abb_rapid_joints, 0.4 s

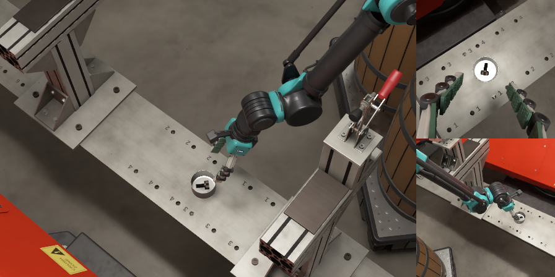R joints 81 43 152 0 65 -169, 319 -734 148, 6 -42 -91, -100 2 -8, 80. Camera 1118 -776 1825, -46 1 -89, 10 99 -4
MoveAbsJ [81.1,43.3,151.8,-0.1,64.7,-168.9], vmax, fine, tool0;
g_MoveTo 79.7;

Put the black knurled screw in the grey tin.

MoveAbsJ [81.1,42.9,151.7,0.0,64.7,-168.9], vmax, fine, tool0;
g_MoveTo 79.9;
